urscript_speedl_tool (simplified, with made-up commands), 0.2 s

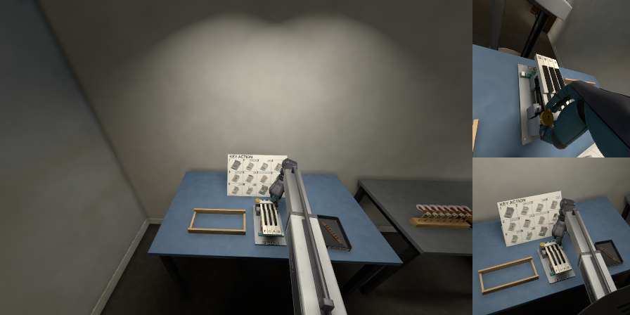R 255 757 660, 5 100 6, -69 8 -72, 34, tips 15 23 122, 24 72 123, 7 72 122, -9 31 78, -18 32 70. Base. Camera 872, 0 56 83, 100 0 0

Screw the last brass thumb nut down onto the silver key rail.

speedl(in_tool([0.000, 0.001, 0.003, -0.01, 0.00, -0.02]), a=5)
rq_move(161)
set_thumb([0.000, 0.000, 0.000])
set_index([0.000, 0.000, 0.000])
set_middle([0.000, 0.000, 0.000])
set_ring([0.000, 0.000, 0.000])
set_little([0.000, 0.000, 0.000])
set_base([0.000, 0.000, 0.00])
